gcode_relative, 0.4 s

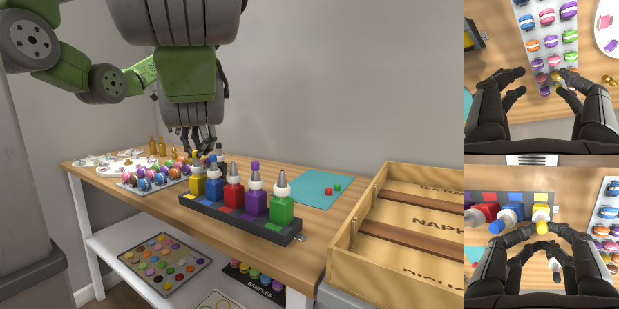R 339 78 1007, 0 1 -100, -4 100 1, 10, tips 18 -12 144, 18 14 145, -18 4 146, -18 -4 146. L 435 294 1046, 0 0 -100, 26 97 0, 52, tips 19 34 146, 18 -34 146, -18 -34 146, -18 34 146. Base. Camera -116 -425 1170, 74 62 -25, 63 -77 -4

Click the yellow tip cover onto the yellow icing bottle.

T1 G91 G1 X-0.1 Y-0.7 Z-5.8 A0.0 B0.0 C0.0 S0.0
T1 M100 (thumb) 1.0 -0.7 1.0
T2 G91 G1 X-0.3 Y-0.5 Z0.3 A0.0 B0.0 C0.0 S53.4
